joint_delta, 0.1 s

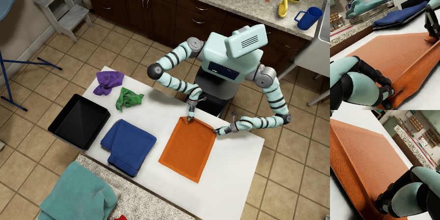R joints 106 49 -108 137 50 -91 143, 443 -56 824, 20 5 -98, 94 26 21, 0, tips 10 41 103, 17 34 102, 2 45 108. L joints 28 56 -24 131 71 -63 55, 445 125 823, -4 -44 -90, -89 42 -17, 0, tips 16 -44 102, 19 -49 107, 5 -26 98. Torso joints 159. Base. Camera 896 -36 2014, -34 -16 -93, -45 89 1

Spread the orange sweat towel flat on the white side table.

R501520494527473538457500t508531478i497482488m503481489 L495523498518529506472500t503473481i496532482m500500500 B500500500
